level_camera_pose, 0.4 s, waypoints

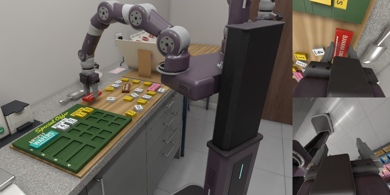R 607 270 1216, 0 100 0, 85 0 53, 94. L -307 519 1106, 0 100 1, -89 0 45, 45. Base. Camera 1493, -1 44 90, 100 2 0
R652567554500600500585500553094 L423630527500600501411500545045 B500500500

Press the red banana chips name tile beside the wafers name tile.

L417623491501600501411500545035
